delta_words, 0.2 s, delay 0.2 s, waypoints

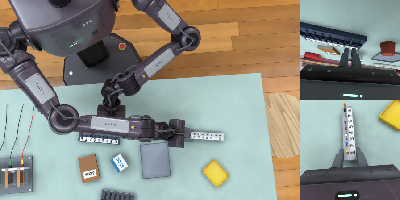R 180 1312 59, 66 75 -4, -6 0 -100, 30. L -150 1286 76, -6 71 -70, 100 8 0, 7. Base. Camera 1332, 1 99 16, 100 -1 0

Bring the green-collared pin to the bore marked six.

R right 1 ccw 1 close 28 L left 1 down 3 near 9 cw 5 tipright 4 open 1 B500500500
